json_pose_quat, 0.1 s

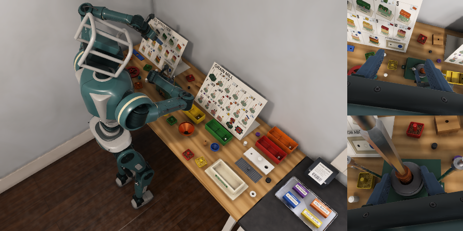R 479 105 120, 68 18 -71, 26 -97 0, 57. L 493 230 365, 57 0 -82, 0 -100 0, 78. Base. Camera -276 -902 1371, 38 48 -79, 78 -63 0
{"right": {"position": [0.479, 0.105, 0.120], "rotation": [0.050, -0.917, -0.119, -0.378], "gripper": 0.057}, "left": {"position": [0.493, 0.230, 0.365], "rotation": [0.001, 0.955, -0.002, 0.297], "gripper": 0.078}, "base": [0.000, 0.000, 0.000]}

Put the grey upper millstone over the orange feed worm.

{"right": {"position": [0.480, 0.104, 0.119], "gripper": 0.068}}
